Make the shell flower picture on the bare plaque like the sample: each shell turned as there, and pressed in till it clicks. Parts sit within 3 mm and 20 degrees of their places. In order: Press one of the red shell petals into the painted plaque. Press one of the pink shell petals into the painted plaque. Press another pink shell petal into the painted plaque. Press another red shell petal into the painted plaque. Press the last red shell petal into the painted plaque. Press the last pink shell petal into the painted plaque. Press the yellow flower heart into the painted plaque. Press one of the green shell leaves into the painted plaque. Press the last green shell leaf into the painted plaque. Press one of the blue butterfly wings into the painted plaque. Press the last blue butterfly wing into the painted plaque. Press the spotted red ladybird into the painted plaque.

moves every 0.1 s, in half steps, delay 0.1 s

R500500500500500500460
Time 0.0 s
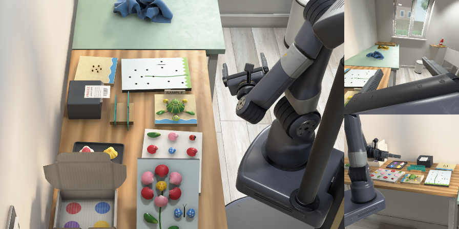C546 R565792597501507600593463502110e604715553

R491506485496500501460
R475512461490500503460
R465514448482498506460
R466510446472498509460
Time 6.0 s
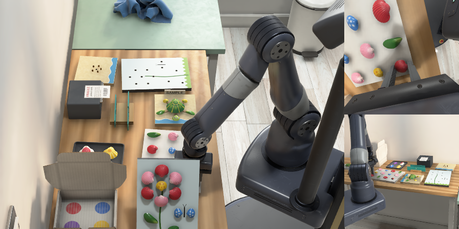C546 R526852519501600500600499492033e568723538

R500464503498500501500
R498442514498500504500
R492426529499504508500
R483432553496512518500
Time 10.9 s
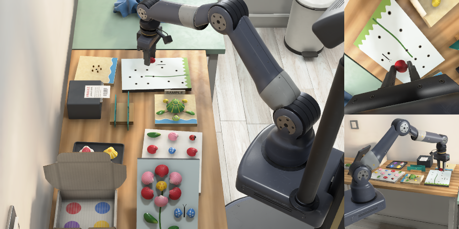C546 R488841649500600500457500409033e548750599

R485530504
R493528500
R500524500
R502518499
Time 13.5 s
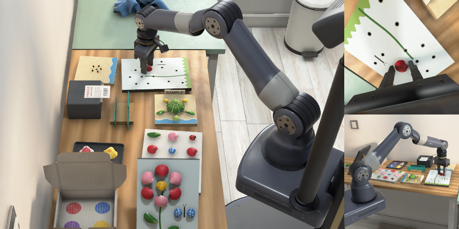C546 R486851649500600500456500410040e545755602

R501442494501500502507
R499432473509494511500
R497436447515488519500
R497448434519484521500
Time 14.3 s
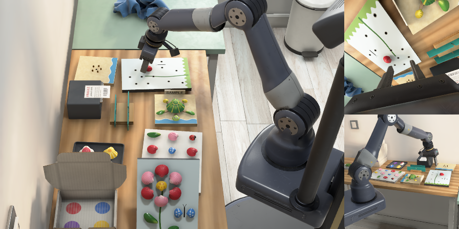C546 R485833631477596516473509404047e558733584

R499486433512466506500
R501490429508464501500
R504492426508464497500
R504494426506464495500
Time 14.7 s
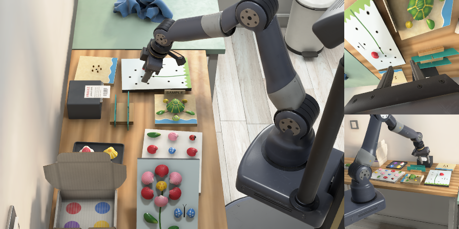C546 R485830616469594517498517401047e564727575

R501496426505464494500
R503496425505464494500
R504496424505464496500
R503496425505464496500
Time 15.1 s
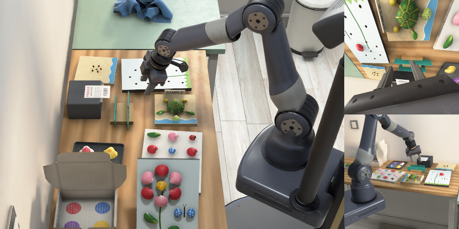C546 R486830599469594513526522406047e567724568

R503498425505464496500
R504498426505464496500
R504498426505464496500
R503498425506464498500
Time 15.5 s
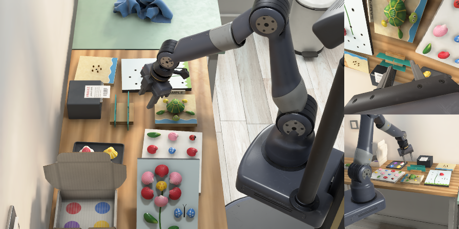C546 R487829583468594508551524417047e570721562

R503498425506464498500
R504500426506464498500
R503500425506464498500
R503500425504464499500
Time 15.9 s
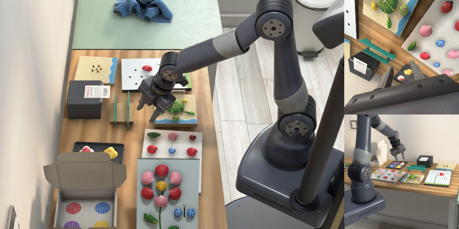C546 R488829567468595505572527436047e572720557

R503502425504464499500
R504504426505464496500
R505506428505464494500
R506508432503466488500
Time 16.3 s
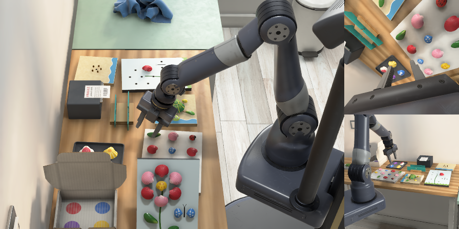C546 R490830550469595500587528459047e572720553

R507510434504470482500
R509516433504472479500
R509522430505474476500
R510530431503480475500
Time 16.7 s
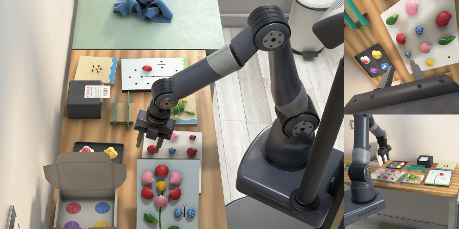C546 R491833535483598498597516482047e567722548

R510540434503484475500
R507542454503490480500
R505540474501496489500
R503524488
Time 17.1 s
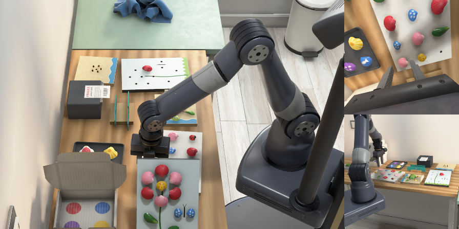C546 R493842523500600500600500492047e557728541

hold
hold
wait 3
R502498503
hold
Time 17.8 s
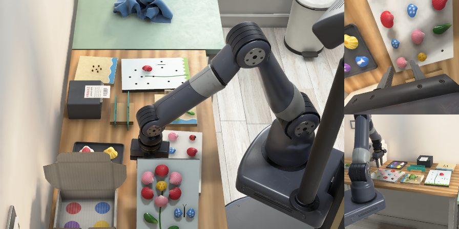C546 R494844522500600500600500492047e554730540

hold
R501500502
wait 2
R500512497500498500500
R500528493
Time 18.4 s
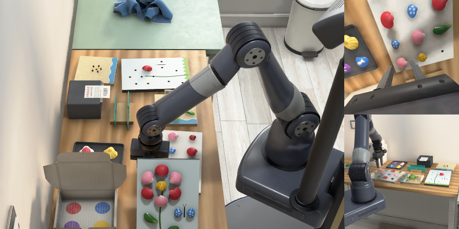C546 R494844522500600500600500492047e554730540

R501534494500498500500
R502530499
R501520502
R501510502
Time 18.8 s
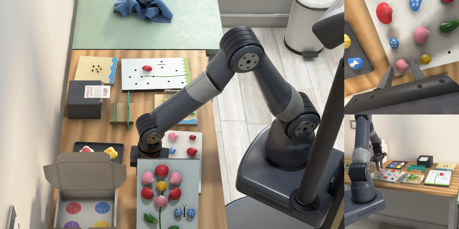C546 R493851521500600500600500494047e551732538

hold
hold
R503498500498500501476
hold
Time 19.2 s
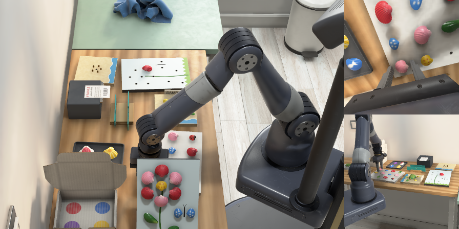C546 R493852521500600500600500494047e550733538

R501498502500500500500
hold
hold
hold
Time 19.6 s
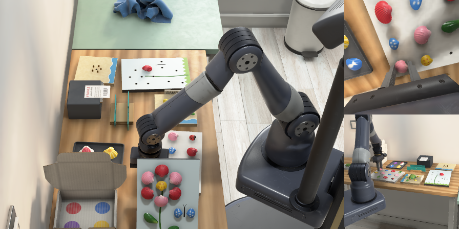C546 R493852521500600500600500494033e550733538

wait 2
R501484502
R502466503
R501442512498502504500
R501428524499506508500
R500434543497514515500
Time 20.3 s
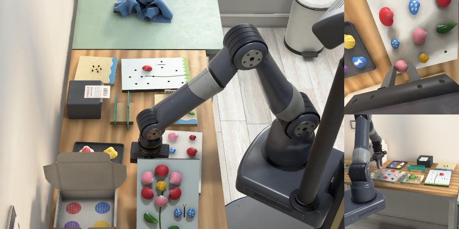C546 R493845522499600499600501493033e554730540

R497450558494522522500
R496466561494528522500
R497478555495532519500
R498484550495534516500
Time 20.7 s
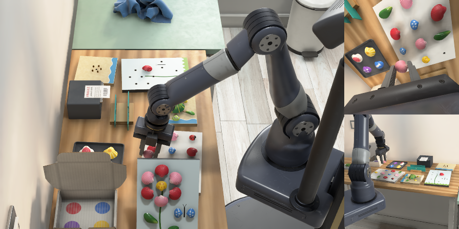C546 R492834533485599497596514478033e566723547

R499486548494532515500
R500488546494532515500
R499492544493534513500
R500492546492536509500
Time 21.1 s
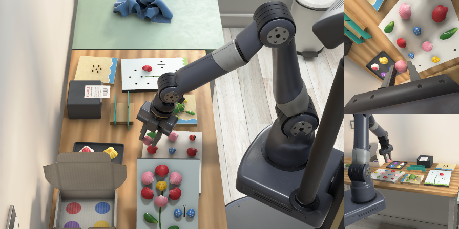C546 R491831543473596497586523454033e572720550

R501494547492536506500
R503494546492536503500
R503496546493536500500
R501496547493536500500
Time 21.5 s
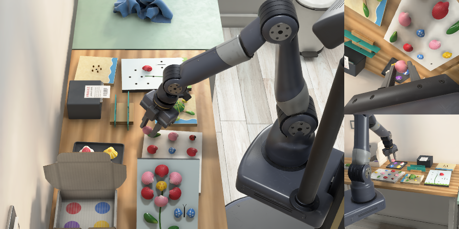C546 R491830553468595500568523431033e574719553

R502498549493536500500
R504498548491536502500
R504498548491536502500
R503498546494536502500
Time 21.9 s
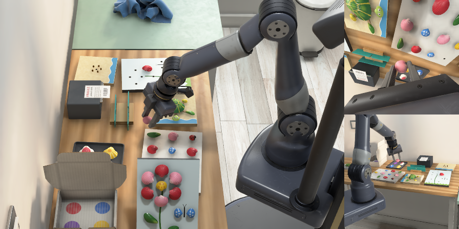C546 R490829563468595503547518413033e574720556

R501498547494536502500
R502498549492536503500
R504498548491536502500
R503498546491536502500
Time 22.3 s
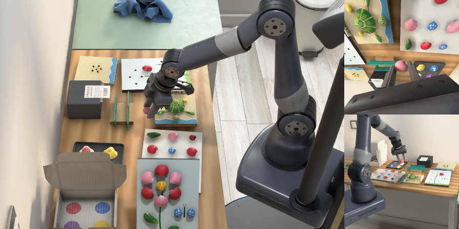C546 R490829573468595506521513403033e573720558

R503500546492536503500
R504500548492536503500
R503500546492536503500
R503498546492536503500
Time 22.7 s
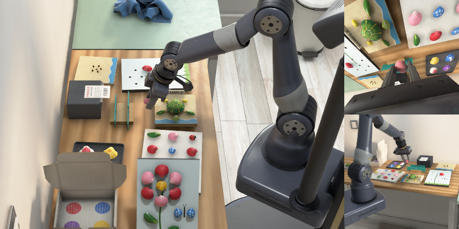C546 R490829583469595509493507400033e572721561

R503498546494536505500
R504500548492536506500
R504500548491536505500
R503500546492536503500
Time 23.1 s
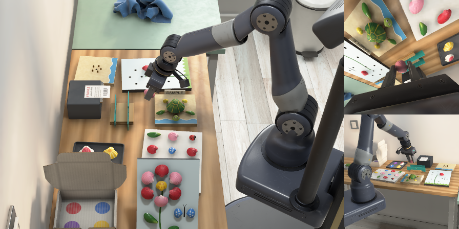C546 R490829594469594512466500406033e571721565

R503500546494534505500
R503500546492534506500
R503502546492536506500
R503502546494536505500
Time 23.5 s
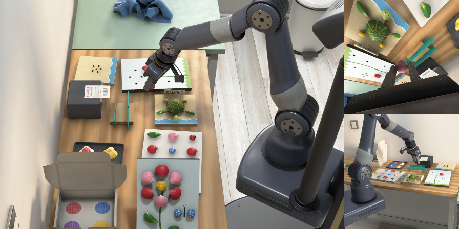C546 R490829604469594514442493419033e569723568

R503502546494534505500
R504504545491536505500
R504504545488536501500
R504506542488534497500
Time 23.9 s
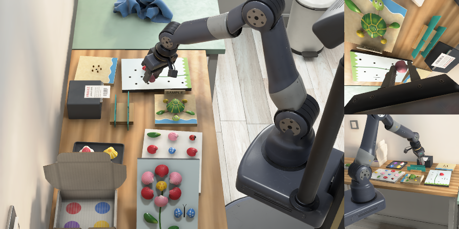C546 R490830614471594516422486438033e567725573

R506506541488534494500
R506508541488532491500
R507512545487532490500
R508516547486532488500
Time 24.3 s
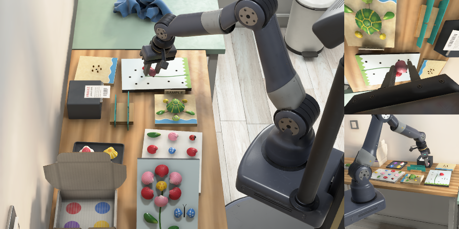C546 R490832623479597514409486462033e563728578

R508520550485530487500
R507528552485528484500
R509538551485524484500
R508542540489514486500
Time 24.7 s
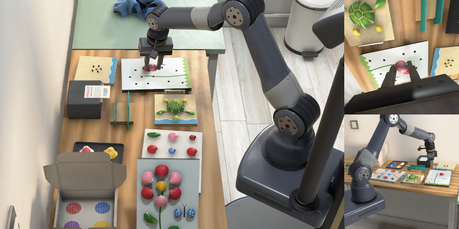C546 R491837634492600506401493485033e555737588

R505540524494506492500
R503524510
hold
R502496499500500500500
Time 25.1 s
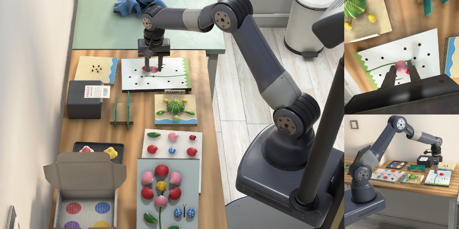C546 R492845640500600500400500492033e550745595

R502498499
hold
hold
hold
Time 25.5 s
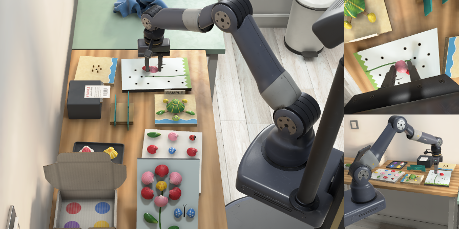C546 R492845640500600500400500492033e550745595

hold
R503498498
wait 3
R502510499
R503522500
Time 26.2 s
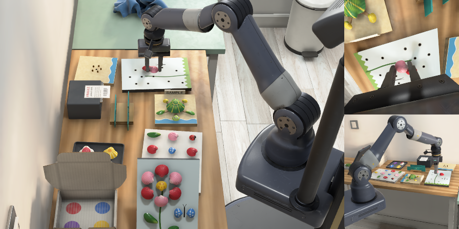C546 R492845640500600500400500492033e550745595

R503522500
R502518499
R502516499
R502514499
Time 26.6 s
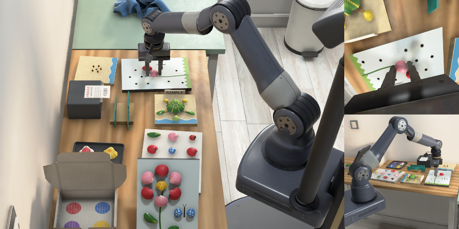C546 R492850640500600500400500492033e549746596

R502508499
hold
hold
R502510499
R502518499
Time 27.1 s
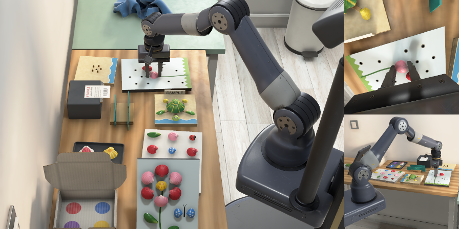C546 R492851640500600500400500492033e548747597

R503516498
R503516498
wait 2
R503504498
R503496498
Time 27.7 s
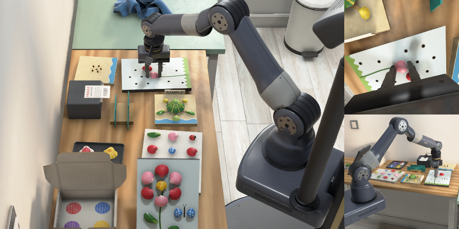C546 R492852640500600501400500493033e548748597

R503492498
hold
hold
R503492498498500501510
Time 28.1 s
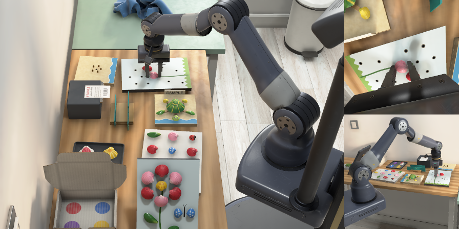C546 R492852640501600500400501492033e548748597

R503492498498500501507
R502494499
hold
hold
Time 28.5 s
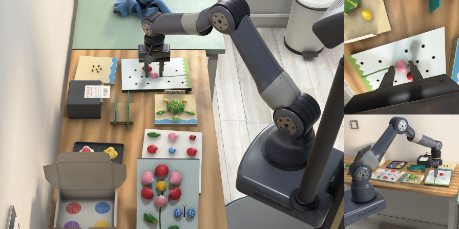C546 R492851640500600500400500493040e549747597

hold
R502472499
R502444493502500503507
R502430473509500511500
R503430448515500519500
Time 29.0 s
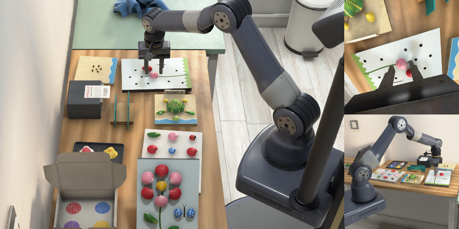C546 R492845640499600500400499492044e551744595

R505440428518502527500
R507456414518502529500
R507470407514502527500
R508478403508504524500
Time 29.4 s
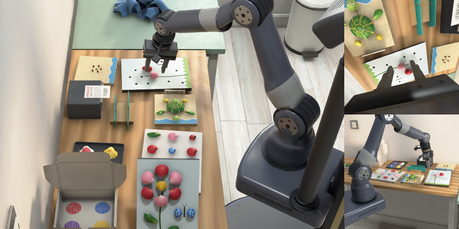C546 R494833625481597512402482493047e563728580

R512484397501504514500
R515490395494502505500
R514494396490502503500
R515496398488502501500
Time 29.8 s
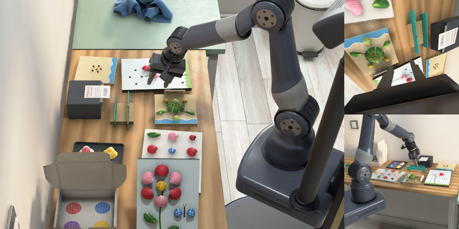C546 R497829603470594515404471495047e573721567

R515498395490502500500
R515498395490502500500
R514500396488502501500
R514502396488502501500
